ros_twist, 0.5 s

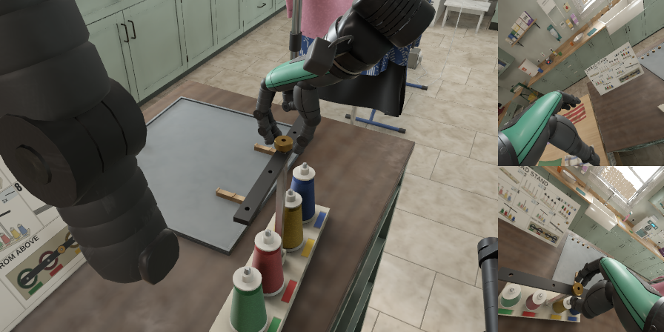R 437 70 281, 2 3 -100, 94 -34 1, 28, tips 17 25 124, 24 68 126, 6 68 126, -10 42 57, -22 41 52. L 416 503 564, 0 1 -100, -100 0 0, 96, tips 15 12 123, 21 -106 124, 4 -106 125, -13 -107 122, -28 -104 102. Base. Camera 316 548 621, 27 -74 -62, -94 -34 -1

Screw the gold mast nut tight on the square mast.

right_twist: {linear: {x: 0.009, y: 0.000, z: 0.010}, angular: {x: 0.01, y: -0.01, z: 1.86}}
right_gripper: {position: 0.031}
right_thumb: {thumb_x: -0.002, thumb_y: 0.002, thumb_z: 0.000}
right_index: {index_x: 0.000, index_y: 0.000, index_z: 0.000}
right_middle: {middle_x: 0.000, middle_y: 0.000, middle_z: 0.000}
right_ring: {ring_x: 0.000, ring_y: -0.002, ring_z: 0.010}
right_little: {little_x: 0.002, little_y: -0.002, little_z: 0.010}
left_twist: {linear: {x: 0.000, y: 0.000, z: 0.000}, angular: {x: 0.00, y: 0.00, z: 0.00}}
left_gripper: {position: 0.096}
left_thumb: {thumb_x: 0.000, thumb_y: 0.000, thumb_z: 0.000}
left_index: {index_x: 0.000, index_y: 0.000, index_z: 0.000}
left_middle: {middle_x: 0.000, middle_y: 0.000, middle_z: 0.000}
left_ring: {ring_x: 0.000, ring_y: 0.000, ring_z: 0.000}
left_little: {little_x: 0.000, little_y: 0.000, little_z: 0.000}
cmd_vel: {linear: {x: 0.000, y: 0.000}, angular: {z: 0.000}}
